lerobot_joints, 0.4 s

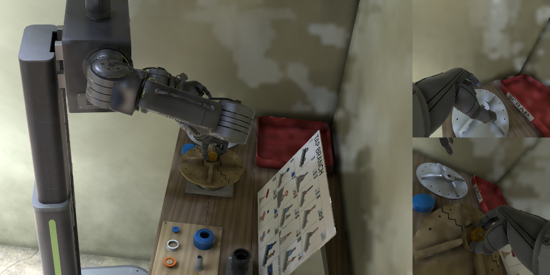R joints 80 18 -127 117 17 -60 102, 380 14 105, 0 1 -100, 87 50 0, 29, tips 12 16 105, 20 57 106, 5 58 105, -8 34 55, -18 33 49. L joints -31 24 -11 132 -33 -57 122, 389 252 148, 71 -29 -64, -38 -92 0, 42, tips 13 -2 105, 13 -77 105, 5 -36 62, -8 -34 55, -18 -33 50. Torso joints 898. Base. Camera 93 -1470 1279, 14 79 -59, 99 -13 6
{"right_j1.pos": 80.2, "right_j2.pos": 18.4, "right_j3.pos": -127.4, "right_j4.pos": 116.8, "right_j5.pos": 16.9, "right_j6.pos": -60.2, "right_j7.pos": 102.1, "right_grip.pos": 36, "right_thumb_x.pos": 12.5, "right_thumb_y.pos": 15.5, "right_thumb_z.pos": 104.5, "right_index_x.pos": 19.6, "right_index_y.pos": 56.6, "right_index_z.pos": 105.5, "right_middle_x.pos": 5.0, "right_middle_y.pos": 57.9, "right_middle_z.pos": 105.4, "right_ring_x.pos": -8.2, "right_ring_y.pos": 33.7, "right_ring_z.pos": 55.1, "right_little_x.pos": -18.2, "right_little_y.pos": 32.8, "right_little_z.pos": 49.1, "left_j1.pos": -31.1, "left_j2.pos": 24.5, "left_j3.pos": -11.3, "left_j4.pos": 132.3, "left_j5.pos": -33.1, "left_j6.pos": -57.4, "left_j7.pos": 121.9, "left_grip.pos": 52, "left_thumb_x.pos": 12.8, "left_thumb_y.pos": -1.8, "left_thumb_z.pos": 104.8, "left_index_x.pos": 12.9, "left_index_y.pos": -76.9, "left_index_z.pos": 105.1, "left_middle_x.pos": 5.0, "left_middle_y.pos": -36.4, "left_middle_z.pos": 62.2, "left_ring_x.pos": -7.9, "left_ring_y.pos": -33.6, "left_ring_z.pos": 55.2, "left_little_x.pos": -17.5, "left_little_y.pos": -33.2, "left_little_z.pos": 50.2, "t1.pos": 898.3, "forward.pos": 0.0, "left.pos": 0.0, "turn_left.pos": 0.0}

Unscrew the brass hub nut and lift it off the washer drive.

{"right_j1.pos": 80.2, "right_j2.pos": 16.2, "right_j3.pos": -128.3, "right_j4.pos": 116.8, "right_j5.pos": 18.0, "right_j6.pos": -65.5, "right_j7.pos": 108.1, "right_grip.pos": 11, "right_thumb_x.pos": 13.4, "right_thumb_y.pos": 26.5, "right_thumb_z.pos": 102.6, "right_index_x.pos": 18.9, "right_index_y.pos": 51.0, "right_index_z.pos": 103.6, "right_middle_x.pos": 5.1, "right_middle_y.pos": 53.2, "right_middle_z.pos": 103.7, "right_ring_x.pos": -8.2, "right_ring_y.pos": 33.6, "right_ring_z.pos": 54.7, "right_little_x.pos": -17.3, "right_little_y.pos": 33.0, "right_little_z.pos": 47.7, "left_j1.pos": -31.2, "left_j2.pos": 24.3, "left_j3.pos": -11.5, "left_j4.pos": 132.1, "left_j5.pos": -33.6, "left_j6.pos": -57.2, "left_j7.pos": 122.1, "left_grip.pos": 53, "left_thumb_x.pos": 12.8, "left_thumb_y.pos": -1.9, "left_thumb_z.pos": 104.8, "left_index_x.pos": 12.9, "left_index_y.pos": -76.7, "left_index_z.pos": 105.1, "left_middle_x.pos": 5.0, "left_middle_y.pos": -37.2, "left_middle_z.pos": 61.6, "left_ring_x.pos": -8.0, "left_ring_y.pos": -33.7, "left_ring_z.pos": 55.1, "left_little_x.pos": -17.3, "left_little_y.pos": -33.2, "left_little_z.pos": 50.3, "t1.pos": 900.0, "forward.pos": -0.1, "left.pos": -0.1, "turn_left.pos": 0.0}
